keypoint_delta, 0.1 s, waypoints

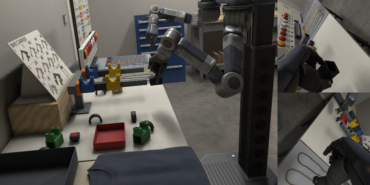R 58 359 1856, -26 97 -2, 6 0 -100, 38, tips 15 10 125, 15 83 125, 7 44 74, -10 40 66, -21 39 60. L 50 404 1284, -34 94 -2, 6 0 -100, 17, tips 16 -24 124, 15 -68 126, 6 -45 63, -10 -43 56, -22 -42 51. Base. Camera 560, -3 34 94, 100 8 0

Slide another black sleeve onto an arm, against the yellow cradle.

R502500500496500504497500495t500499500i500500500m500500499r500500500l500501500 L494499498498500514500501485t499485496i502515496m500500500r500501500l501500500 B500500500
